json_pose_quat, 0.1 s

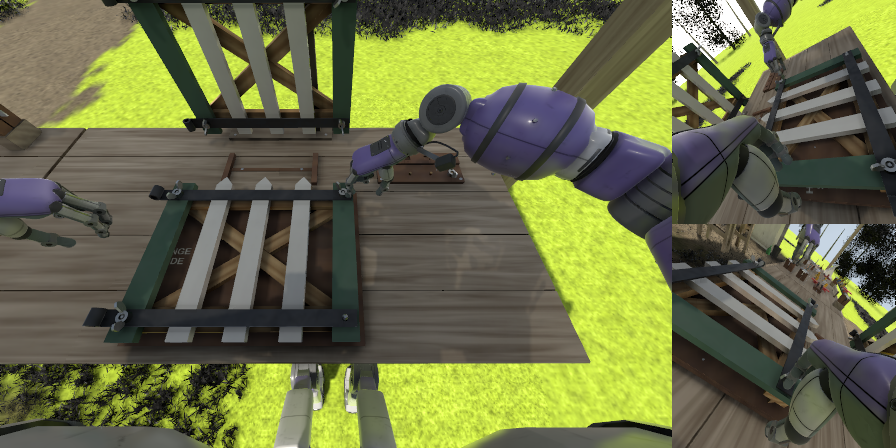R 465 -69 916, 1 0 -100, 1 100 0, 30, tips 15 16 124, 13 78 125, 6 43 74, -10 40 66. L 312 430 991, 0 0 -100, -50 87 0, 36, tips 15 -21 124, 24 -72 126, 6 -72 125, -10 -40 66. Base. Head 0 60. Camera 140 0 1330, 50 0 -87, 0 -100 0
{"right": {"position": [0.465, -0.069, 0.916], "rotation": [0.005, 0.007, 1.000, 0.001], "gripper": 0.030, "thumb": [0.015, 0.016, 0.124], "index": [0.013, 0.078, 0.125], "middle": [0.006, 0.043, 0.074], "ring": [-0.010, 0.040, 0.066]}, "left": {"position": [0.312, 0.430, 0.991], "rotation": [0.000, -0.259, 0.966, 0.000], "gripper": 0.036, "thumb": [0.015, -0.021, 0.124], "index": [0.024, -0.072, 0.126], "middle": [0.006, -0.072, 0.125], "ring": [-0.010, -0.040, 0.066]}, "base": [0.000, 0.000, 0.000], "head": [0.002, 1.052]}

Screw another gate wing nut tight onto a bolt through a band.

{"right": {"position": [0.451, -0.049, 0.915], "rotation": [0.003, 0.004, 1.000, 0.001], "gripper": 0.029, "thumb": [0.015, 0.017, 0.124], "index": [0.015, 0.076, 0.125], "ring": [-0.010, 0.040, 0.065]}, "left": {"ring": [-0.010, -0.041, 0.066]}, "head": [0.002, 1.049]}
